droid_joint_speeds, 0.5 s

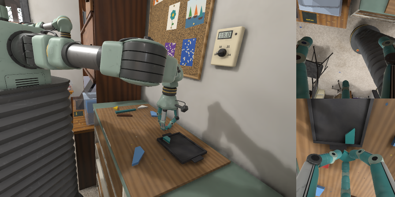R joints 89 97 -98 104 -122 97 36, 305 -579 79, 1 0 -100, -52 86 0, 20, tips 0 -18 147, 15 9 146, -16 9 147. L joints 109 41 -83 113 -114 128 -60, 417 175 296, 0 0 -100, 0 -100 0, 142, tips 0 82 147, 71 -41 147, -71 -41 147. Torso joints 398. Base. Camera -256 -720 374, 88 37 -29, 41 -91 8

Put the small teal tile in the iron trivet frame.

[0.18, 0.20, -0.15, -0.42, 0.00, 0.02, 0.68, 0.96, 0.000, 0.000, 0.000, 0.000, 0.000, 0.000, 0.000, 0.000, 0.000, 0.00, 0.00, 0.00, 0.00, 0.00, 0.00, 0.00, 0.00, 0.000, 0.000, 0.000, 0.000, 0.000, 0.000, 0.000, 0.000, 0.000, 0.002, 0.000, 0.000, 0.000]
